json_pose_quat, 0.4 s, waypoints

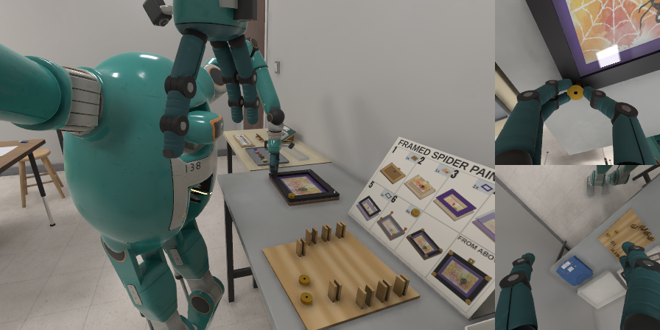R 370 -287 1195, 0 0 -100, 0 100 0, 126, tips 0 -75 146, 12 74 147, -12 74 147. L 166 495 805, -1 -1 -100, 25 -97 0, 16, tips 0 16 145, 12 -16 146, -12 -17 146. Base. Camera 529 -545 1264, -39 84 -37, 91 42 -1
{"right": {"position": [0.370, -0.287, 1.195], "rotation": [0.002, 0.000, -1.000, -0.001], "gripper": 0.126, "thumb": [0.000, -0.075, 0.146], "index": [0.012, 0.074, 0.147], "middle": [-0.012, 0.074, 0.147]}, "left": {"position": [0.166, 0.495, 0.805], "rotation": [0.003, 0.992, 0.128, -0.005], "gripper": 0.016, "thumb": [0.000, 0.016, 0.145], "index": [0.012, -0.016, 0.146], "middle": [-0.012, -0.017, 0.146]}, "base": [0.000, 0.000, 0.000]}

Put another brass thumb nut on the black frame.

{"right": {"position": [0.370, -0.287, 1.194]}, "left": {"position": [0.165, 0.495, 0.805], "rotation": [0.005, 0.974, -0.225, -0.001], "gripper": 0.001, "thumb": [0.000, 0.004, 0.140], "index": [0.012, -0.009, 0.144], "middle": [-0.012, -0.006, 0.142]}}
